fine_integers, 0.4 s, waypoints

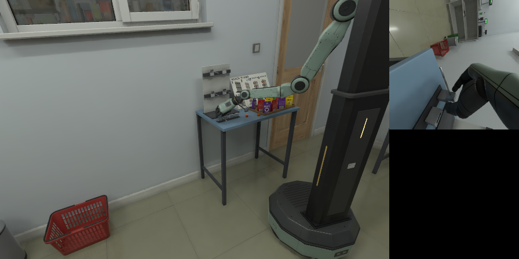R 494 529 56, 69 16 -71, -23 97 0, 19, tips 19 29 149, 20 83 150, 8 53 89, -14 49 79. Base. Camera -875 985 622, 89 -16 -43, -21 -98 -8
49436,52901,5630,-2673,23485,1113,1942,1949,2933,14890,2018,8317,14996,785,5253,8920,-1360,4856,7923,0,0,0

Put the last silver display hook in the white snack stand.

49352,52987,5537,-2799,23404,1098,1119,1949,3533,14890,2018,7817,14996,778,5270,8948,-1358,4855,7933,1,0,0
